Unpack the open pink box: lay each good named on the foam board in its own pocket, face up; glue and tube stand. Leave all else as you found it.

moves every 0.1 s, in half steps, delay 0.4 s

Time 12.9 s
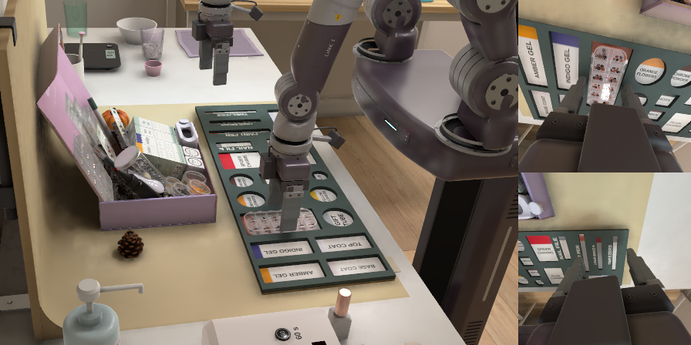C532 R485641570501600500465501594078e533533575 L522663476500600500476500597068e549542480

R489498466498562501490 L485444414500528500500
R490498468498562501500 L487452427498520501500
R489498469498562501491 L491462443498514501500
R489498469498562501500 L496478469
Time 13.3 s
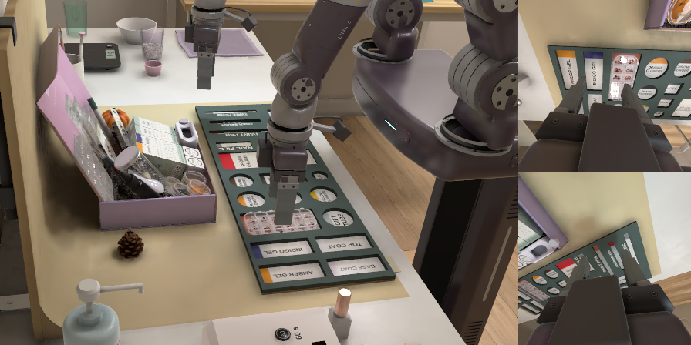C532 R482641562500600500509500600060e531534571 L520650461500600500493500600068e556536474

R489498469500562500492 L499492488
R487500466500562500500
R486498461499562503496
R483498453499560503500
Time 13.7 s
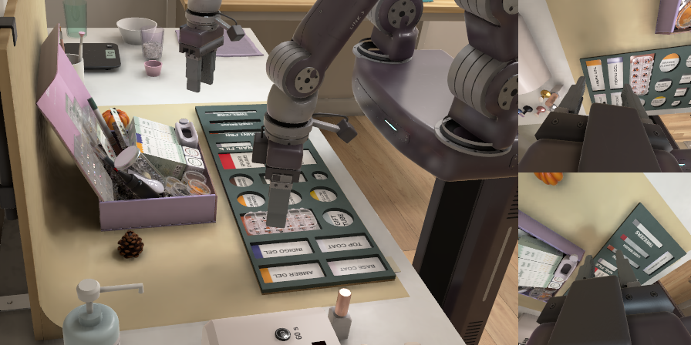C532 R480641555500600499552501586041e529536567 L517640447499600500506500600068e561533468

R483500449498558501500
R484514455498546501500
R487524466498530501500 L501498502
R493518483498514501500
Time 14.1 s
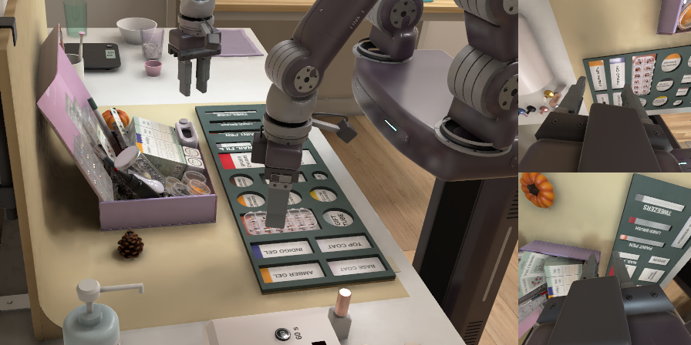C532 R477641548500600500581500559029e527538563 L517640447499600500506500600068e561533467

R499506496
hold
R503498501500500500500
hold
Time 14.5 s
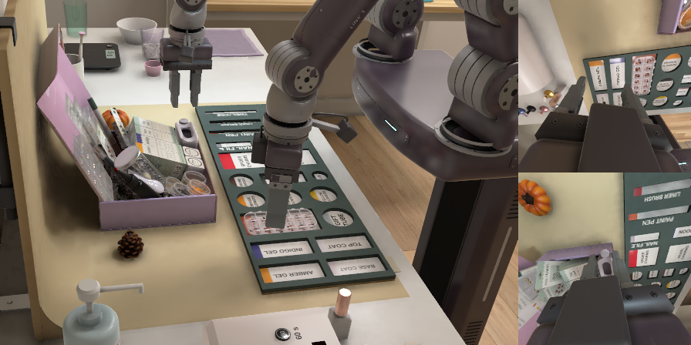C532 R474644539500600500596500529029e524542558 L517640447499600500506500600068e561533467

hold
hold
hold
R502498503
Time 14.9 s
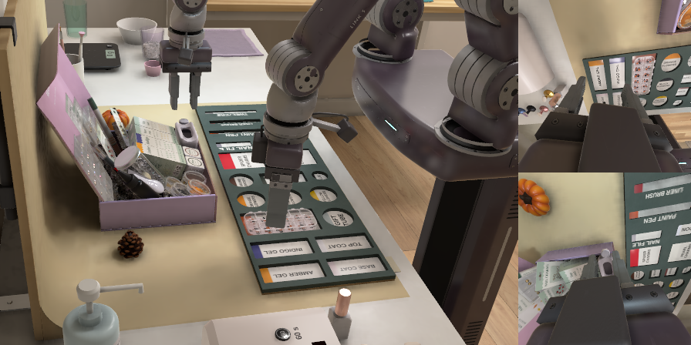C532 R474645538500600500596501527029e524543557 L517640447499600500506500600068e561532467

R503498505
R502498503
R501498502
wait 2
R503520501
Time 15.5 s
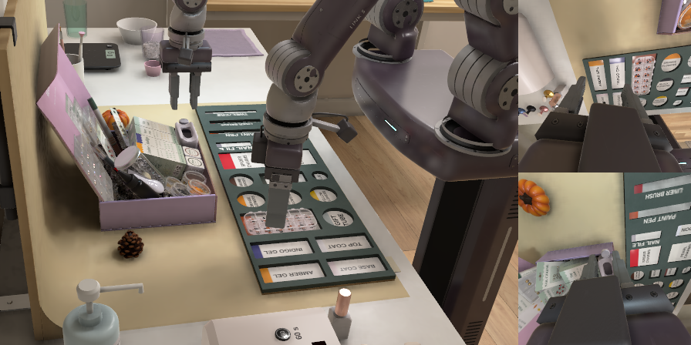C532 R474645538499600500596501527029e524543558 L517640447499600500506500600068e561533467

R503538501499500498500
R503542501
R501534502
R503520501
hold
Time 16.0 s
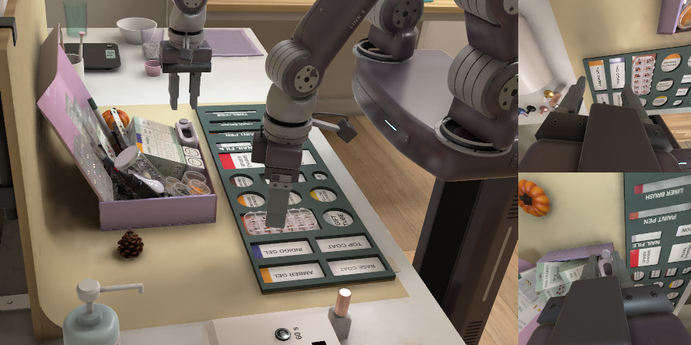C532 R474646538500600500596501527029e523543557 L517640447499600500506500600068e561532467

hold
R501498502498500501496
hold
hold
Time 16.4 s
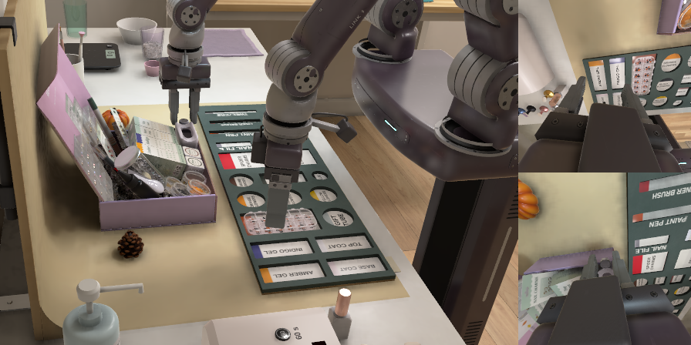C532 R474654538501600499596500527029e520548556 L517640447499600500506500600068e561532467

R500498500500500500496
hold
R503498501500500500496
hold
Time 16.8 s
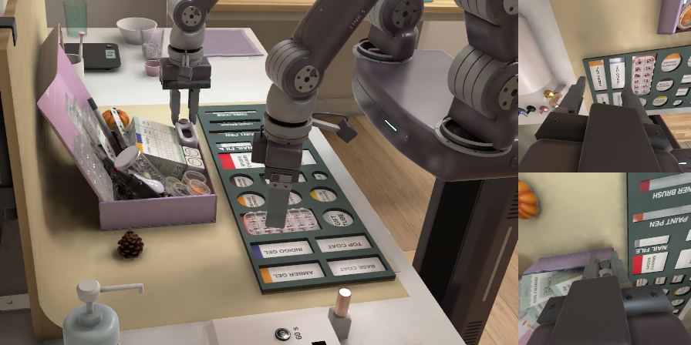C532 R474654539500600499596500527025e520548557 L517640447499600500506500600068e561533467

R503498501500500500496
hold
hold
hold
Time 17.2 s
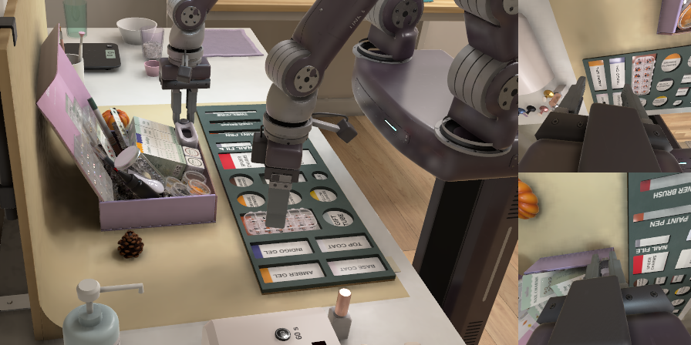C532 R474654538500600499596500527018e520548557 L517640447499600500506500600068e561533467

R501498502
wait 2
R501474502
R505454504
R526456524
R550474546
R570494564500502500500
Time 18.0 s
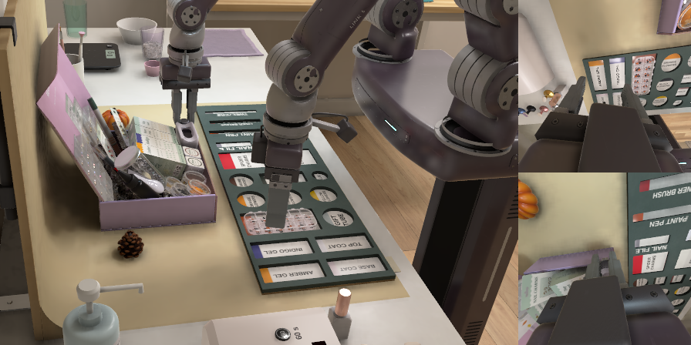C532 R474654538500600499596500527018e520548557 L517640447499600500506500600068e561533467

R580510576
R585518580502502499500
R585518580
R587518579
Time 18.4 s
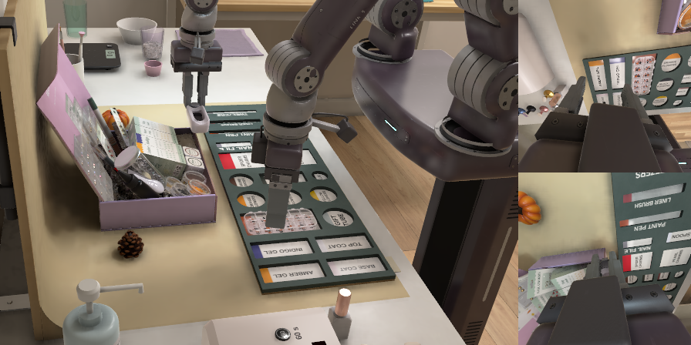C532 R480646545499600498596501527018e526540560 L517640447499600500506500600068e561533467

R587518579
R585518580502502499500
R585518580
R583518577
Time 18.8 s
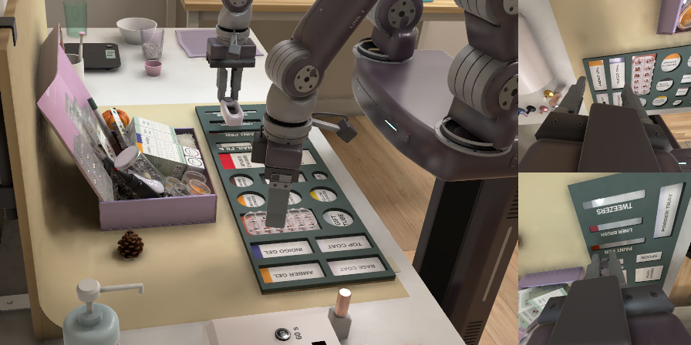C532 R495649559499600498597501526018e534534568 L517640447499600500506500600068e561533467

R578520570
R560524554
R539528536
R519520518
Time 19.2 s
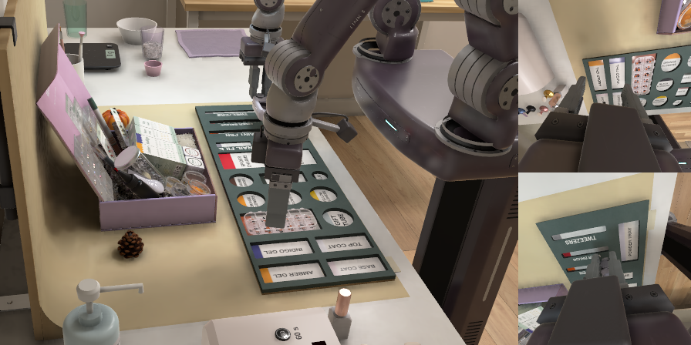C532 R515654578499600499597501525018e540531577 L517640447499600500506500600068e561533467

hold
hold
hold
R501508504503502505500
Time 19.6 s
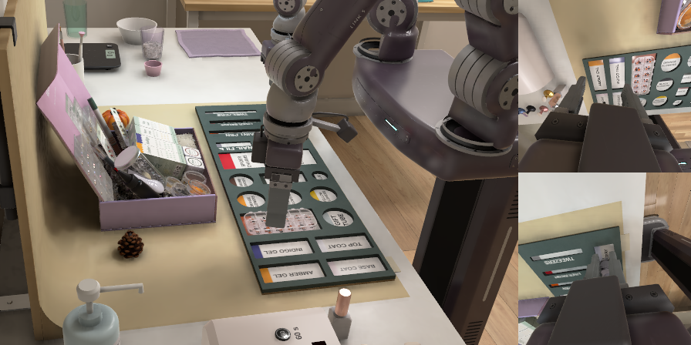C532 R525659588500600499597500525018e541533585 L517640447499600500506500600068e561533467

R497518507508502512500
R496524505507500510500e542532487 Le500498500
R501522502503500505512e527530489 Le500496500
R503514501501500502500e503518498
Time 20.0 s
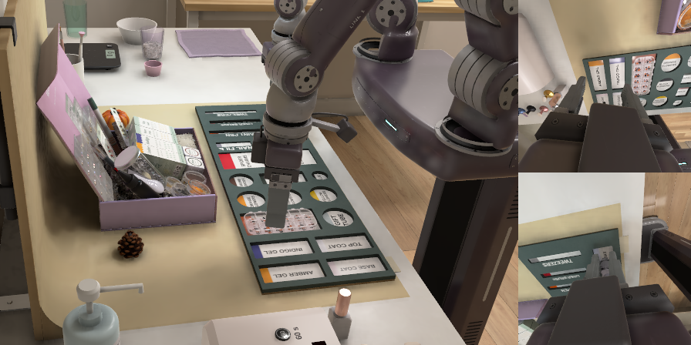C532 R525660588499600500597501525018e540534586 L517640447499600500506500600068e561533467

hold
hold
hold
hold
